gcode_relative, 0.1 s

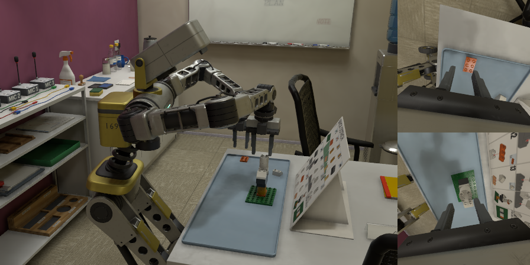R 453 -38 177, 0 0 -100, 99 -15 0, 46. L 371 295 72, 0 0 -100, 99 -15 0, 39. Base. Camera 411 -1484 742, -12 94 -33, 99 13 1

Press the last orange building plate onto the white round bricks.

T1 G91 G1 X-14.2 Y-18.9 Z2.2
T2 G91 G1 X3.6 Y-2.0 Z-5.5
